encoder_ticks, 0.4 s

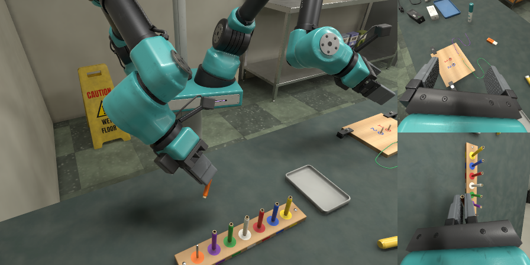R joints -12 49 74 23 41 49, 761 -48 119, 23 61 -76, 75 38 54, 8. L joints 3 27 122 -100 74 -45, 599 428 189, 24 85 -48, 93 -34 -14, 94. Camera 1130 -121 485, -80 13 -58, 17 98 -1
1913,2610,2889,2309,2520,2611,8,2080,2360,3438,912,2889,1539,94

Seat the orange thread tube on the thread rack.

1963,2626,2831,2424,2550,2672,0,2080,2360,3437,912,2889,1539,94
